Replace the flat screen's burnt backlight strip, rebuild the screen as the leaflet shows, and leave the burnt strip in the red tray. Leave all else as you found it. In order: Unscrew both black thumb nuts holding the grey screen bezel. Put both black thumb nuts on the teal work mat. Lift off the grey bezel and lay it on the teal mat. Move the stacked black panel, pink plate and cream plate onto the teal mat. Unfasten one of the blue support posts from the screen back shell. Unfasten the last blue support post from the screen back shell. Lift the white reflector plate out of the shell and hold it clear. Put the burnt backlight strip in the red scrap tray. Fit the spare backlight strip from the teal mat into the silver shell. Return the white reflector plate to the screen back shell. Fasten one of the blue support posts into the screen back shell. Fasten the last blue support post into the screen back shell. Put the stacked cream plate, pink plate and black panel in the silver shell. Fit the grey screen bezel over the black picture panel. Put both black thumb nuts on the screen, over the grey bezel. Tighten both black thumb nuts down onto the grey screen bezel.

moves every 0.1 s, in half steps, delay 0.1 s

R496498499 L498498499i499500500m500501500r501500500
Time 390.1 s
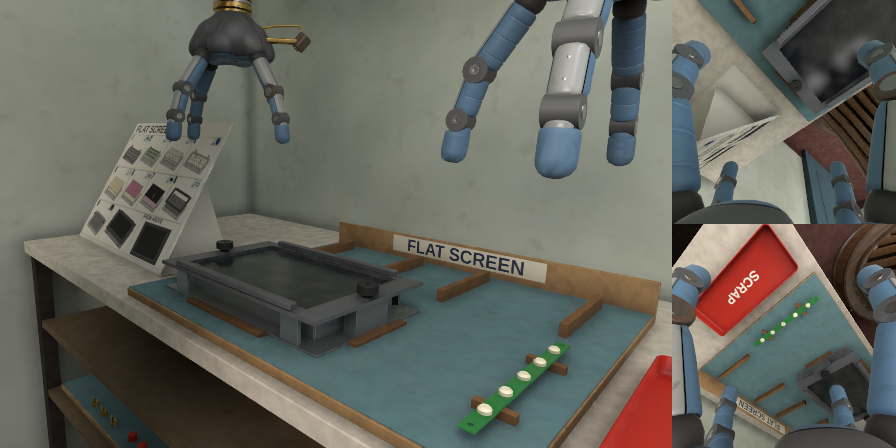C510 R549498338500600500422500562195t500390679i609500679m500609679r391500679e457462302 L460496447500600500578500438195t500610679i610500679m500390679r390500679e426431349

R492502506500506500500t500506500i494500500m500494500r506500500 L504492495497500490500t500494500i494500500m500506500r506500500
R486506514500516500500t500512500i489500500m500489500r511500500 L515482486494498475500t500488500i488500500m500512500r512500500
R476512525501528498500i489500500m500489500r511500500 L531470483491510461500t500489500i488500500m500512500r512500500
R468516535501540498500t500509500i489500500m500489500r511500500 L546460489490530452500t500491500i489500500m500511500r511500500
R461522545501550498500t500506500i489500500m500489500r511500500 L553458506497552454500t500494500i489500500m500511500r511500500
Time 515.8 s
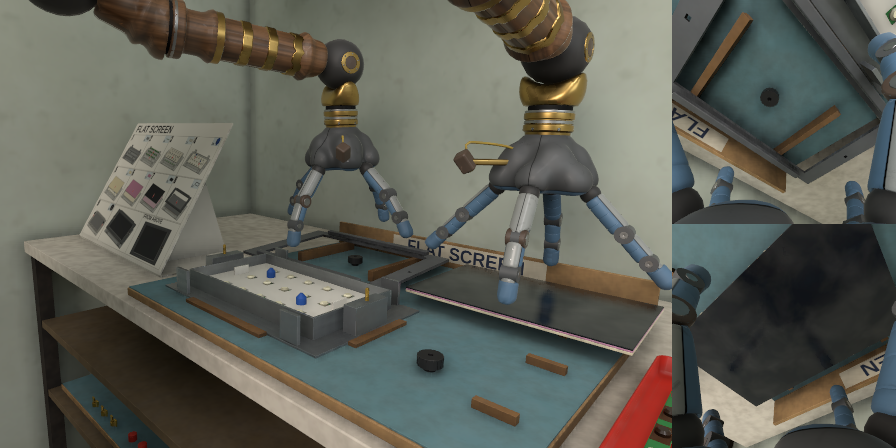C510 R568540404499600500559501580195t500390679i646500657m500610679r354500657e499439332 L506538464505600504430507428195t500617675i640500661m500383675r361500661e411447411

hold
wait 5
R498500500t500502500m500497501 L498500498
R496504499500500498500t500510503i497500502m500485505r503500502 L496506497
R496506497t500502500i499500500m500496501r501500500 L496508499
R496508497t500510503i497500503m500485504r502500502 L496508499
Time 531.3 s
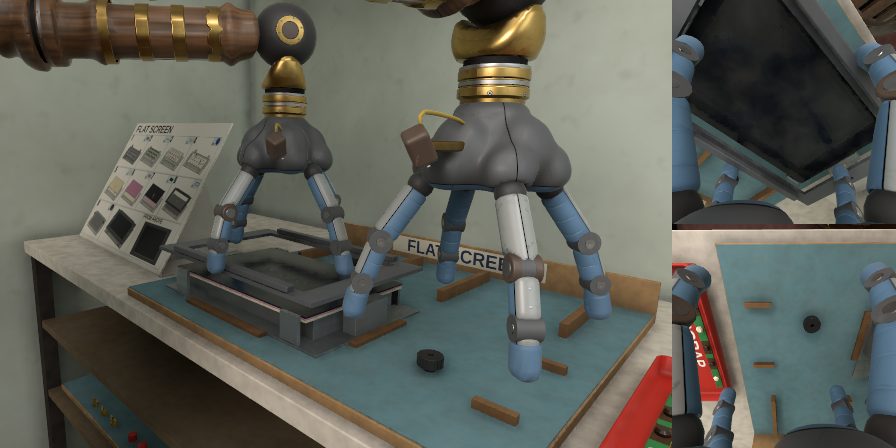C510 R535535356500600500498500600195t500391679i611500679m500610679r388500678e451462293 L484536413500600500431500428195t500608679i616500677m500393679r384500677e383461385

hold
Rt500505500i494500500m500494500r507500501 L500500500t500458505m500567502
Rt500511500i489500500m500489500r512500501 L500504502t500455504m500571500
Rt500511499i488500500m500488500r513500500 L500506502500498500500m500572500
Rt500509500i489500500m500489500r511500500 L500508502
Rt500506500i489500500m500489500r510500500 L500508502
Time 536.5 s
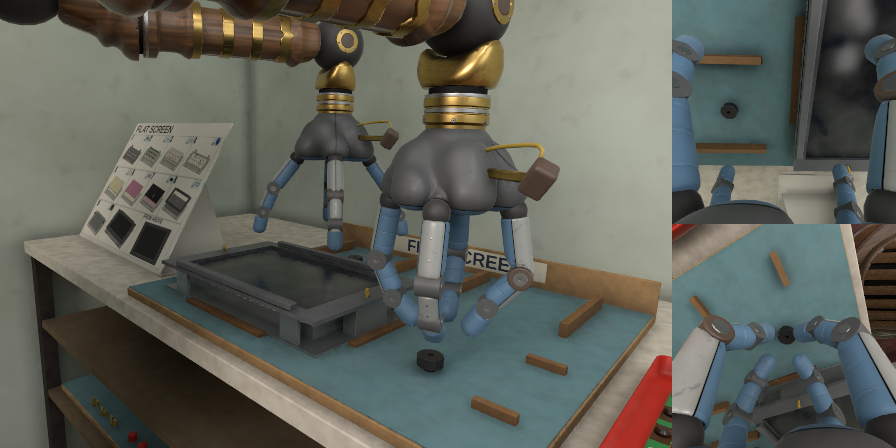C510 R528540362499600500407500536037t500471678i529500679m500528678r471500679e450462293 L502533444499600499513500401195t500616676i616500677m500384675r384500677e407452401

R493514505500474500500 L539502570502442498500
R497516504500486500500 L528502552502456498500
R498518500 L517498533502470498500
R496510497 L505498515502486498500
L499498504
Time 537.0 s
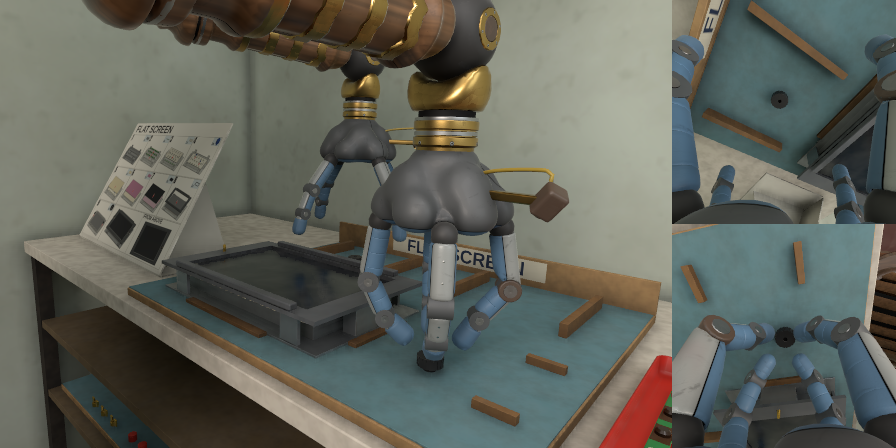C510 R527545363500600499401500515037t500471679i529500679m500528678r471500679e450462293 L511535461499600499559500419195t500616676i616500677m500384675r384500677e423441411

hold
hold
hold
Lt500499500i499500501m500501501r501500501
Lt500497501i497500501m500503502r503500501
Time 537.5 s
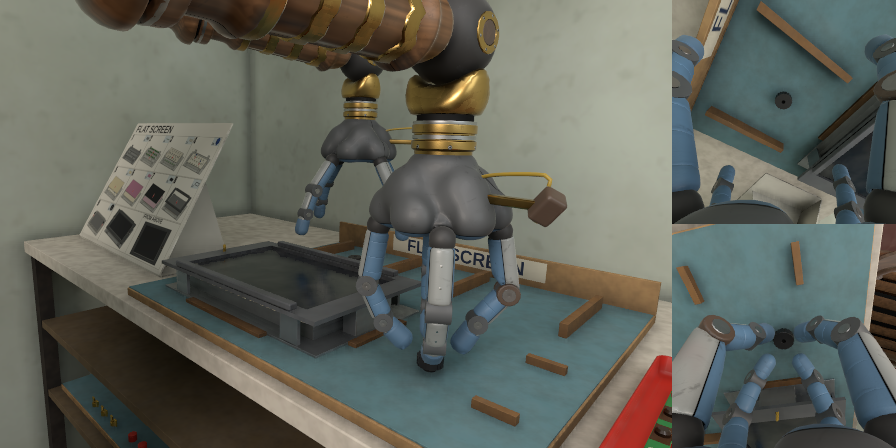C510 R526546363500600500401500515037t500471679i529500679m500528678r471500679e450462293 L511534462500600500560500420195t500616676i616500677m500384675r384500677e423441411

Lt500495502i495500502m500505503r505500502
R498498500 Lt500495503i495500502m500506503r505500502
Lr503500501
Lt500498501
Li499500500
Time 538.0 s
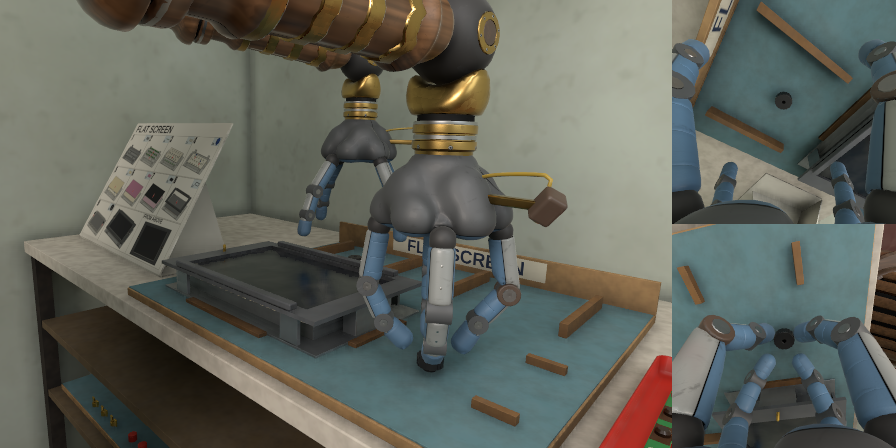C510 R527546363500600500401500515037t500471679i529500679m500528678r471500679e450462293 L511535462500600500560500420195t500611679i611500679m500389679r389500679e423441411

hold
Lt500498499i499500499m500501499r502500499
Lt500484505i484500505m500516505r517500505
Lt500466509i478500506m500522506r522500506
Lt500466507i478500505m500522505r522500505
Lt500465504i478500504m500522504r522500504
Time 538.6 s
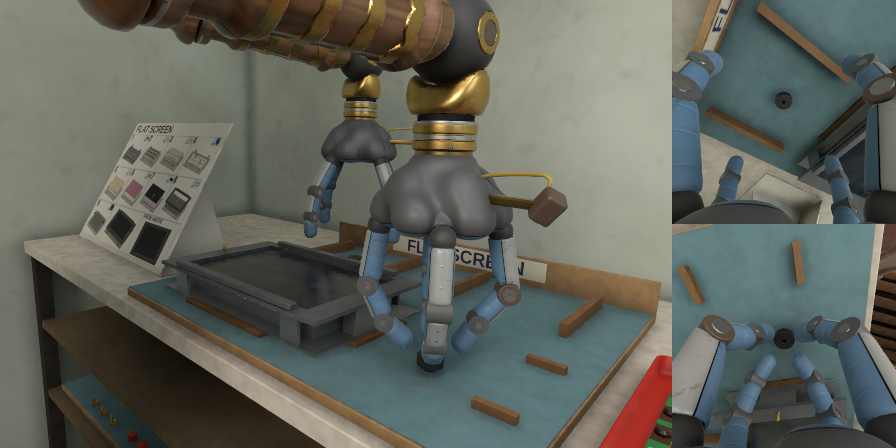C510 R527546363500600500401500515037t500471679i529500679m500528678r471500679e450462293 L512535462500600500560500420162t500587686i594500684m500406683r406500683e423441411

Lt500465500i478500502m500522502r522500502
Lt500467497i478500501m500522501r522500501
Lt500476496i478500500m500522500r522500500
Lt500484494i478500498m500522498r522500498
Lt500489494i478500497m500522497r522500497
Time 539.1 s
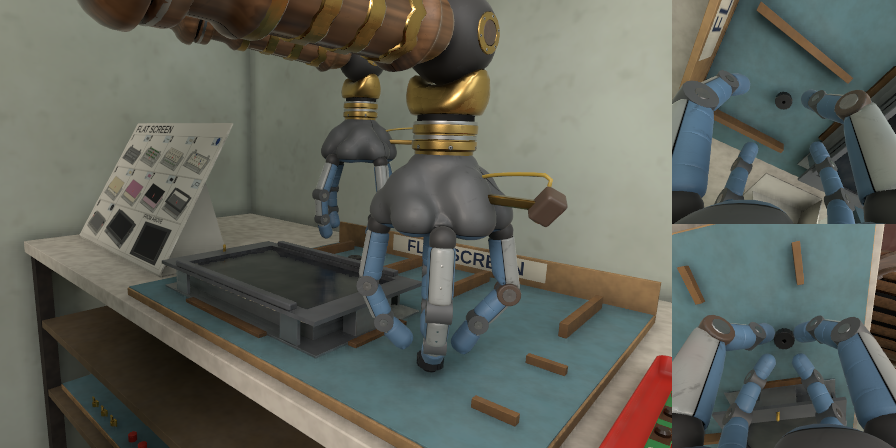C510 R527546363500600500401500515037t500471679i529500679m500528678r471500679e450462293 L512535462500600500560500420087t500541685i565500686m500434686r435500686e423441411

Li479500496m500521496r521500496
Li479500495m500521495r520500495
Li484500496m500516496r516500496
L498502500t500499500r510500497
L498520500t500497499i493500497m500507497r507500497
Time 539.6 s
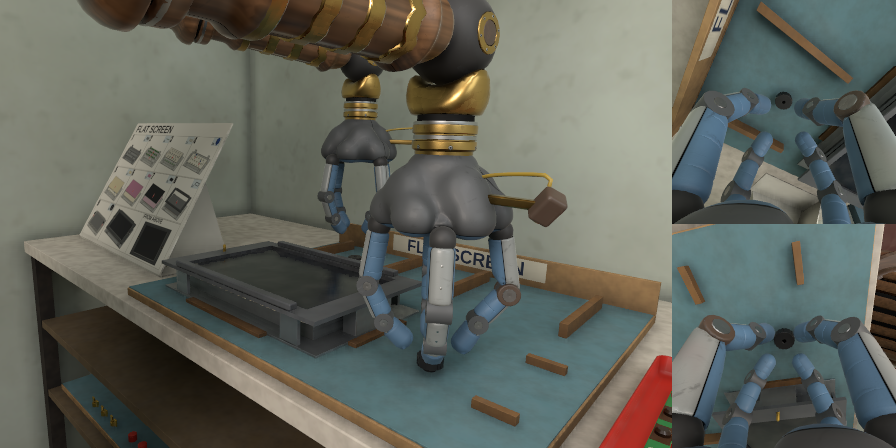C510 R527546363500600500401500515037t500471679i529500679m500528678r471500679e450462293 L512535462500600500560500420043t500530679i533500680m500467680r467500680e423441411

L498540500t500499500i497500499m500503499r503500499
L496548499500500498500r501500500
L498540500
L498522500
hold
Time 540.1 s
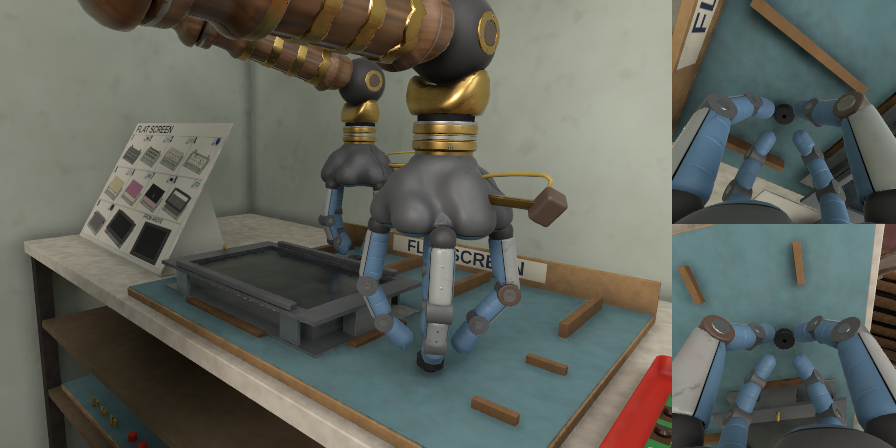C510 R527546363500600500401500515037t500471679i529500679m500528678r471500679e450462293 L512545462500600500560500420038t500529679i529500679m500471679r471500679e426438413

L496498497
hold
hold
hold
R498506500500498500500 L498504500498500500500
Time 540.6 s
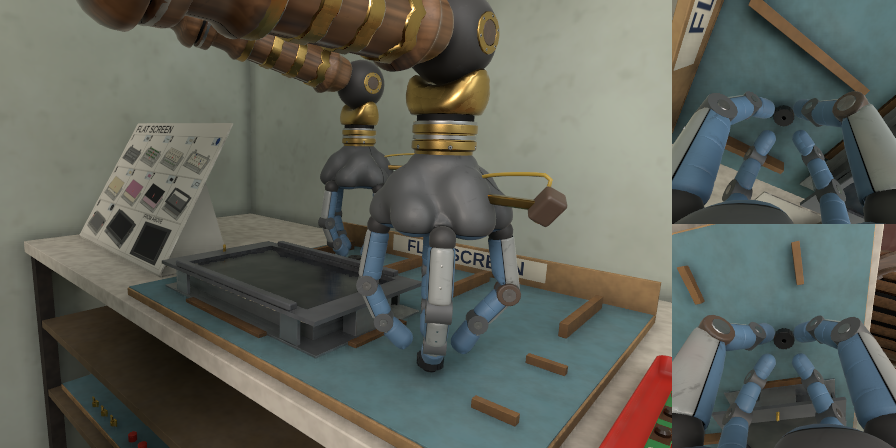C510 R527546363500600500401500515037t500471679i529500679m500528678r471500679e450462293 L512546462500600500560500420038t500529679i529500679m500471679r471500679e426438413

R498512498 L498510498
R500514498 L498512498
R500512500 L498510498500500500500
R498512500 L498510498
R496512499 L498510500
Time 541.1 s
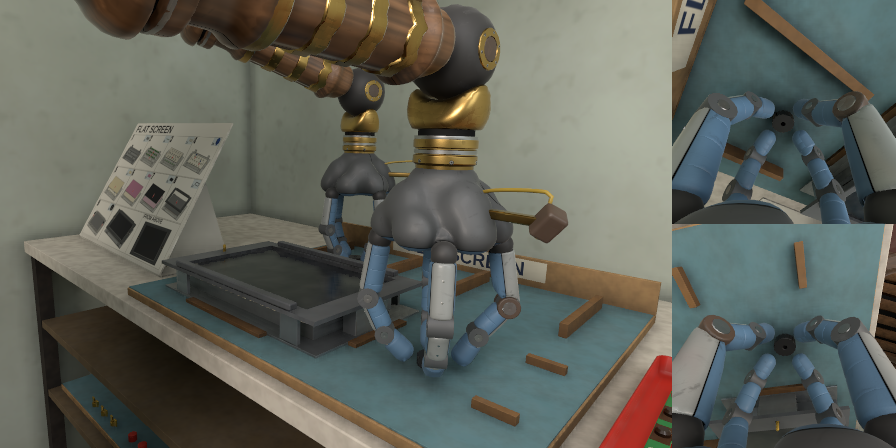C510 R527549363500600499401500515037t500471679i529500679m500528678r471500679e451462293 L512549461500600499560499420038t500529679i529500679m500471679r471500679e428436414

L496504499
hold
hold
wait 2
Rt500502500i498500500m500498500r503500500 Lt500497500i497500500m500503500r503500500
Rt500508500i492500500m500492500r508500500 Lt500492500i492500500m500508500r509500500
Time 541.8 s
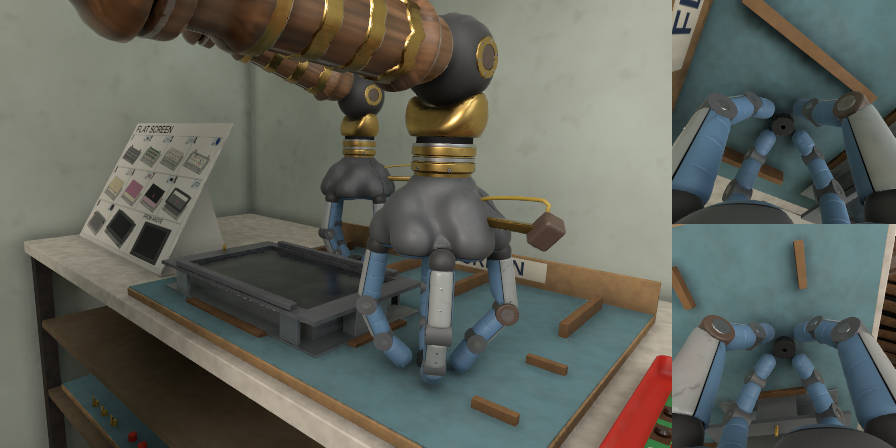C510 R527551363500600500401500515037t500471679i529500679m500528678r471500679e451462294 L512550461500600499560499420038t500529679i529500679m500471679r471500679e429435415

Rt500511500i488500500m500489500r512500500 Lt500488500i488500500m500512500r512500500
Rt500502500i498500499m500498499r502500499 Lt500498499i496500498m500504498r504500498
Rt500505498i492500496m500492496r509500496 Lt500494497i490500495m500510495r510500495
Rt500508495i487500492m500486492r514500492 Lt500490494i485500491m500515491r515500491
R498496500t500512494i482500491m500482491r518500491 L498494500t500488494i483500491m500517491r518500491
